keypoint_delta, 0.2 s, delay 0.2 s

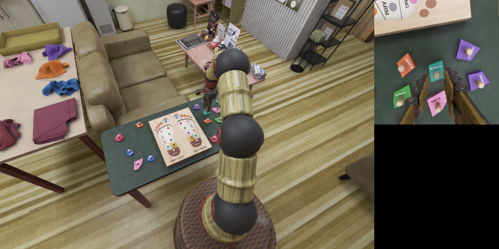R 139 899 750, 0 100 0, -30 0 95, 28. Base. Camera 967, 0 83 56, 100 0 0

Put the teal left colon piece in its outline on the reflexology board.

R501529500497499506501499493 B500500500
